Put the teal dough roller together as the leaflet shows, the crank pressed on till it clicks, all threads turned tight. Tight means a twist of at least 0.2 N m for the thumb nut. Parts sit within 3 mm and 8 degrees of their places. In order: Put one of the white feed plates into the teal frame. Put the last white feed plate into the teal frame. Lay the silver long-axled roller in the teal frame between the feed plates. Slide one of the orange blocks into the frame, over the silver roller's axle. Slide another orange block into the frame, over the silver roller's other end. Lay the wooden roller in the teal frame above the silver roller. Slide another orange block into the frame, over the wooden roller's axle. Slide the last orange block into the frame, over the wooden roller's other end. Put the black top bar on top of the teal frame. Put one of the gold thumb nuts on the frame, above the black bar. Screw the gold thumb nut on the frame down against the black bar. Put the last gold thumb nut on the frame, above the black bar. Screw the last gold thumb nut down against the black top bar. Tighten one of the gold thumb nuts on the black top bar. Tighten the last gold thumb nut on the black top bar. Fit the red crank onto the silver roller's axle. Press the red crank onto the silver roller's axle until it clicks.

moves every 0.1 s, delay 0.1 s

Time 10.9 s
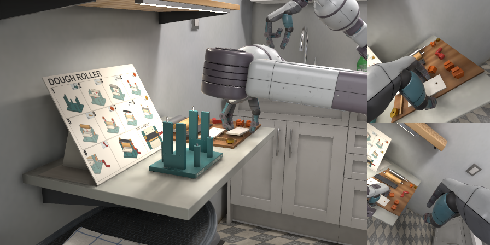C513 R590514646500600500410500544009t521537653i523579655m509555593e702520677 L552586600499600500590501456060t521482653i530402655m506402654e524525484

L498500501t500495500
Lt500495500i500506500m500505500
Lt500496500i500505500m500505500
Lt500501500i500501500m500505500
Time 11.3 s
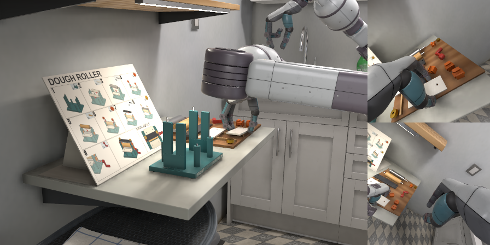C513 R590514646500600500410500544009t521537653i523579655m509555593e702520677 L551586600499600500590501456050t521478653i530407655m506407654e524525484

Lt501493499i500506499m500502499
Lt501483497i500511497m500503498
Lt502475495i500515496m500505498
Li500514497
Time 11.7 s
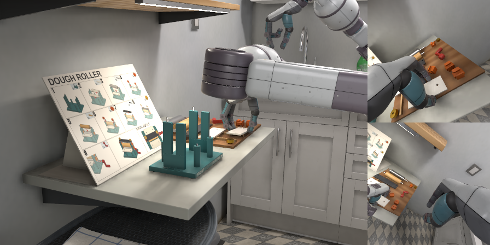C513 R590514646500600500410500544009t521537653i523579655m509555593e702520677 L551586600499600500590501456047t521477653i530410654m506409654e524525484

L500498500t502476495i500515497m500507498
L500496500m500508498e501495501
L500492500t502479496e501492500
L500491500t501483496i499514497m500507499e501493500
